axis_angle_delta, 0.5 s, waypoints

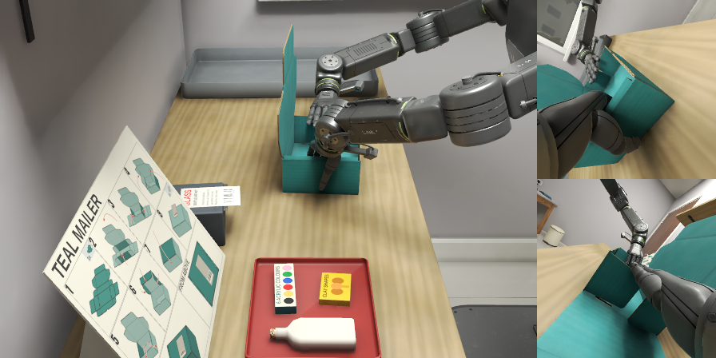R 508 -130 21, -3 48 -88, 16 87 47, 23, tips 43 89 62, 22 120 81, 3 128 88, -15 122 82, -33 103 73. L 534 112 29, 26 -3 -97, 8 100 -1, 31, tips 12 -19 104, 18 -63 106, 3 -63 106, -11 -59 102, -23 -60 92. Camera 569 1424 719, 5 -88 -46, -100 -5 -3

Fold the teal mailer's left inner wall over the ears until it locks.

right position: -0.1 0.0 -0.9; rotation: -0.19 0.98 -0.01 1.9; gripper: 2.3; thumb: -0.1 0.0 0.1; index: 0.0 0.0 0.0; middle: 0.0 0.2 -0.3; ring: 0.0 0.0 0.0; little: -0.2 0.0 -0.3
left position: 0.1 0.2 0.0; rotation: -0.99 0.03 0.13 2.6; gripper: 2.5; thumb: 0.0 -0.7 0.0; index: 0.0 -0.1 0.0; middle: 0.0 0.0 0.0; ring: 0.0 -0.1 0.0; little: -0.1 0.9 0.0
